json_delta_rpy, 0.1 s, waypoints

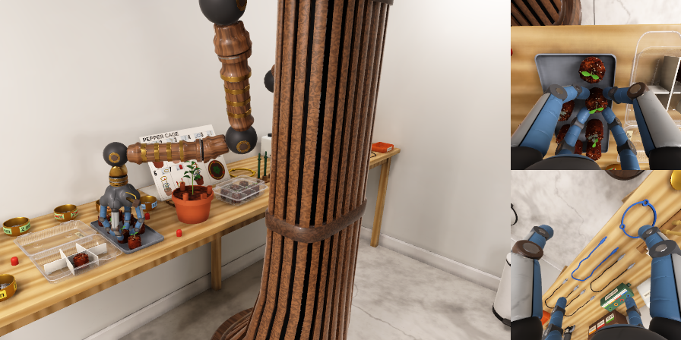R 280 -778 256, 1 0 -100, 100 -7 1, 195, tips 0 -110 179, 109 0 179, 0 109 179, -109 0 179. L 409 413 43, 0 0 -100, -69 72 0, 41, tips 0 31 179, 29 0 179, 0 -30 179, -30 0 179. Base. Camera -740 989 702, 64 -70 -33, -73 -68 3

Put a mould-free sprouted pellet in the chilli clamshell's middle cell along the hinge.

{"right": {"position": {"x": 0.0, "y": 0.1, "z": 0.1}, "middle": {"middle_x": 0.0, "middle_y": -0.1, "middle_z": 0.0}}, "left": {"position": {"x": 0.4, "y": 0.5, "z": -0.1}, "grip": 0.13, "thumb": {"thumb_x": 0.0, "thumb_y": -5.5, "thumb_z": -1.6}, "index": {"index_x": -4.6, "index_y": 0.0, "index_z": -2.9}, "middle": {"middle_x": 0.3, "middle_y": 7.2, "middle_z": -2.7}, "ring": {"ring_x": 8.4, "ring_y": 0.0, "ring_z": -3.4}}, "base": {"forward": -0.6, "left": -0.1, "turn_left": 0.0}}
